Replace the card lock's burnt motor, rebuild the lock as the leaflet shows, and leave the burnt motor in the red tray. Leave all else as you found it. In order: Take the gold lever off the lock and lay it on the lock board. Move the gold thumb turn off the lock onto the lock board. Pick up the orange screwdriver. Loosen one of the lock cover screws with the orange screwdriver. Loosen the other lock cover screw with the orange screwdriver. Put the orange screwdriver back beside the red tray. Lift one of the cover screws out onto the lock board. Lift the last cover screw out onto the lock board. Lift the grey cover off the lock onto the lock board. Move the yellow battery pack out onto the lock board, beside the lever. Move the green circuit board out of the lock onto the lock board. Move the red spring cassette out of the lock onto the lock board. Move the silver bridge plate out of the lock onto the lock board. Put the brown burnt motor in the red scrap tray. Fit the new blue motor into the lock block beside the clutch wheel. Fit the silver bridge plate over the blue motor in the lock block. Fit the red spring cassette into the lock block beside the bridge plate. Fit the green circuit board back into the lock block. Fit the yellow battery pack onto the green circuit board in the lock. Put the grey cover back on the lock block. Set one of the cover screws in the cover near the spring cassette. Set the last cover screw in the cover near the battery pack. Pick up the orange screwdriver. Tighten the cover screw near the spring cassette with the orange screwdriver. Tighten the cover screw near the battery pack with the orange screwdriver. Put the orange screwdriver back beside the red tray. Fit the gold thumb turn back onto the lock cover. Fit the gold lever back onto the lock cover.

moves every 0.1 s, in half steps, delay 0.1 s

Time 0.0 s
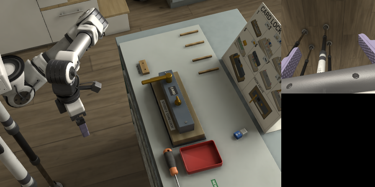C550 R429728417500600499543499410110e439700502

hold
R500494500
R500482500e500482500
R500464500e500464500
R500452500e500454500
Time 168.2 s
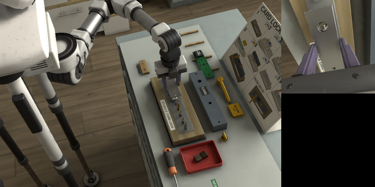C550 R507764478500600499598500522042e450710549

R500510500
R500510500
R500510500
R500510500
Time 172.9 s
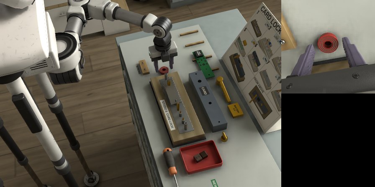C550 R501784519500600499597501524054e418721556

R500510500
hold
hold
R500500500502500501476
hold
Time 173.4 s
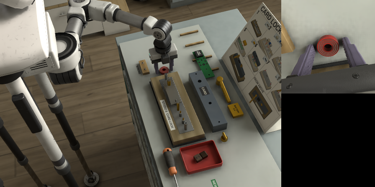C550 R501785519500600499597500524054e419721556

hold
hold
hold
hold
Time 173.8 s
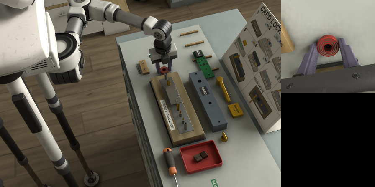C550 R501785519499600500597500524039e419721556

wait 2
R500474500
R502446501
R501422496
R502416486
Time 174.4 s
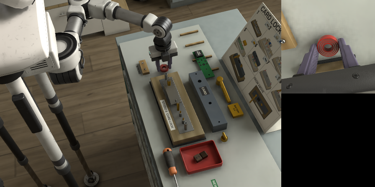C550 R501778519500600500597500524039e419716556

R506428458e521470500
R509448430
R512460414500500500500
R513464410
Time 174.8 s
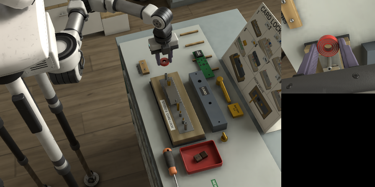C550 R502765510500600500597500523039e424711555

R509474415
R508484426
R507496440
R506502456
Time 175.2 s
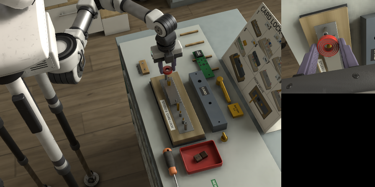C550 R504759491500600500597500523039e439706552

R502504478
hold
R500500500
hold
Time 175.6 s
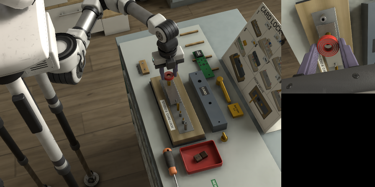C550 R505759487500600500597500523039e442706551

hold
R500504500
R500506500
R500508500
R500510500
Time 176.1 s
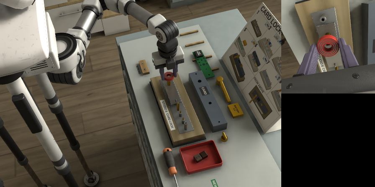C550 R505760487500600500597500523039e442706551

R500510500
R500510500
R500510500
R500512500
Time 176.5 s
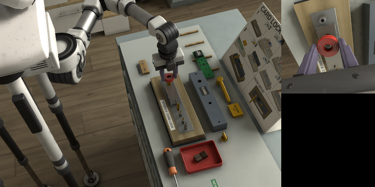C550 R505762487500600500597500523039e442707551

R500510500
R500510500
R500510500
R500510500
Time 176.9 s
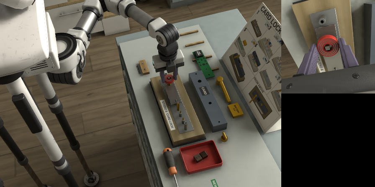C550 R505765487500600500597500523039e442709552

R500510500
R500510500
R500510500
R500510500
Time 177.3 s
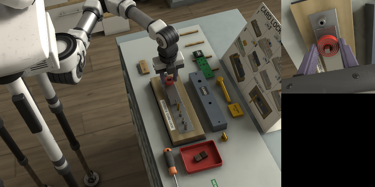C550 R505767487500600500597500523039e442710552

R500510500
R500510500
R498510499
R498512499
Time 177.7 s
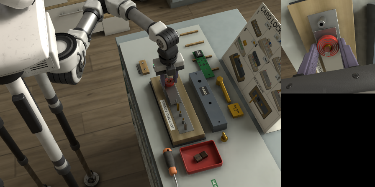C550 R505769487500600500597500523039e442711552

R500512500
R500510500
hold
R500500500
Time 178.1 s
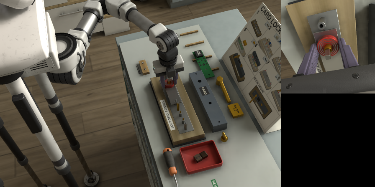C550 R505771487500600500597500524039e442711552

hold
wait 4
R500500500500500500515
hold
hold
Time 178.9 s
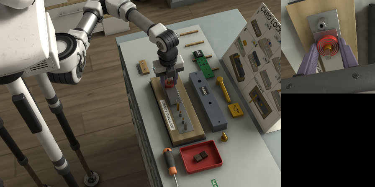C550 R505771487500600500597500524039e442711552

hold
hold
hold
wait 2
R502466501
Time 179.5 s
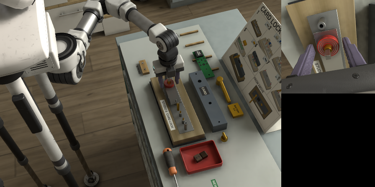C550 R505771487500600500597500524054e442711552

R507434504
R530432525
R555452549
R573488566
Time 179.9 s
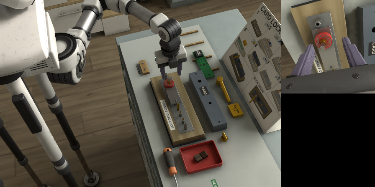C550 R511758492500600500597500523054e443705551

R579518572500500500503
R581534573
R582538571
R581542573
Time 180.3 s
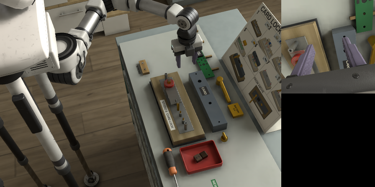C550 R528763507500600499597501524054e448709549

R579540572502500499503
R571534564
R559528550
R534518528
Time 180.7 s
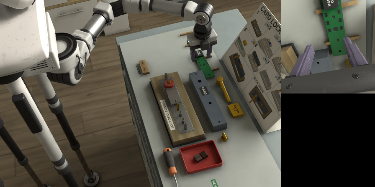C550 R543770520500600499597501524057e456713546

R512508510
hold
hold
hold
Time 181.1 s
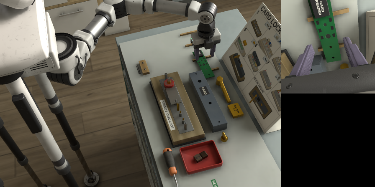C550 R544771521500600500597500524057e457713545

hold
R500522500
R500542500
R501552498
R501546498
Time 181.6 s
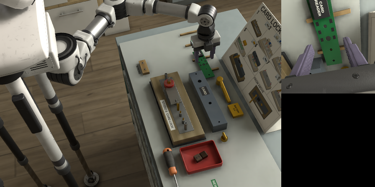C550 R544776522500600500597500524057e457715546

R500534500
R500522500
hold
hold
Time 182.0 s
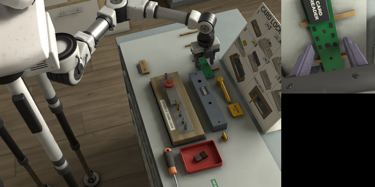C550 R544784521500600500597500524057e457719545

R500500500500500500476
hold
hold
hold
hold
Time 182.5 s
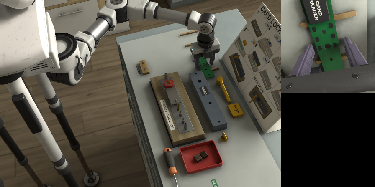C550 R544784521500600500597500524049e457719545

hold
hold
hold
R500472500e498492501
R501444498e497480503
